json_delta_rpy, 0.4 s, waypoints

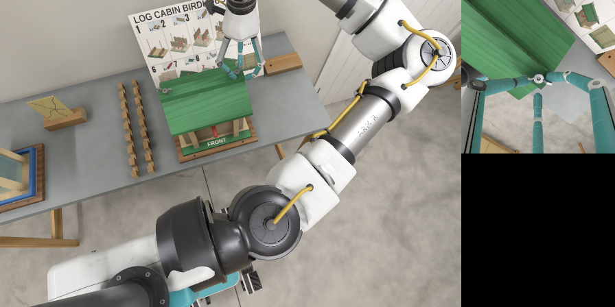R 430 -317 247, 0 0 -100, 14 -99 0, 29, tips 0 -19 200, 22 9 200, -17 10 199. Base. Camera 4 -156 792, 35 -9 -93, -33 -94 -3

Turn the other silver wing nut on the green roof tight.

{"arm": {"position": {"x": -0.9, "y": 1.7, "z": -0.3}, "rotation": {"roll": -0.1, "pitch": 0.5, "yaw": -12.4}, "grip": 0.08, "thumb": {"thumb_x": 0.0, "thumb_y": -1.1, "thumb_z": 0.3}, "index": {"index_x": -14.1, "index_y": 3.0, "index_z": -2.0}, "middle": {"middle_x": 0.0, "middle_y": -0.2, "middle_z": -0.1}}, "base": {"forward": -0.1, "left": 0.1, "turn_left": 0.0}}
